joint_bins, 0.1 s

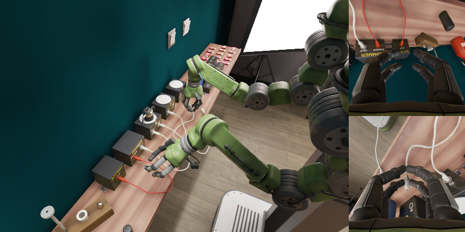R joints -4 -1 52 63 117 151 82, 526 -164 73, 0 0 -100, 77 64 0, 0, tips 18 -8 144, 18 5 143, -18 11 145, -18 -11 145. L joints 3 -35 53 108 131 101 60, 497 291 166, 63 33 -70, -24 95 23, 26, tips 19 21 146, 18 -21 147, -18 -21 146, -18 20 147. Torso joints 743. Base. Camera 276 621 766, 30 -67 -68, -91 -42 2

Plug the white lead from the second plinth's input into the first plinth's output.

128 126 130 126 131 124 110 0 128 128 128 128 128 128 128 128 128 128 128 128 128 128 128 128 128 128 128 53 128 128 128 128 128 128 128 128 128 128 128 128 128 128 128 128
